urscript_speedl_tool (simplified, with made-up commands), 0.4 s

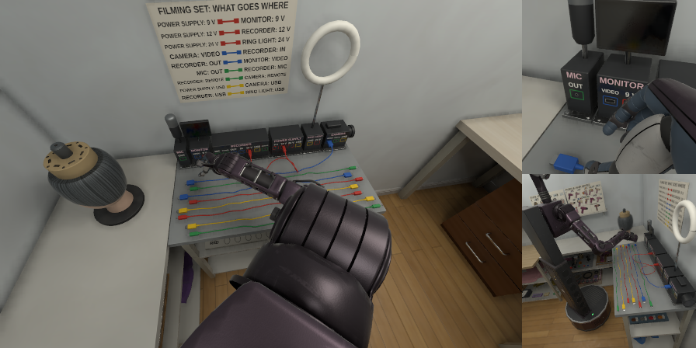R -224 594 482, -64 76 -5, -11 -2 99, 17, tips 13 18 104, 13 60 105, 5 36 62, -8 34 55, -18 33 50. Base. Head -59 52. Camera 697, 0 79 61, 100 0 0

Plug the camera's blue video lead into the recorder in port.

speedl(in_tool([-0.010, 0.037, 0.178, 0.04, 0.01, -0.07]), a=5)
rq_move(201)
set_thumb([0.000, 0.000, 0.000])
set_index([0.000, 0.000, 0.000])
set_middle([0.000, 0.000, 0.000])
set_ring([0.000, 0.000, 0.000])
set_little([0.000, 0.000, 0.000])
set_base([0.000, 0.000, 0.000])
set_head([0.00, 0.00])
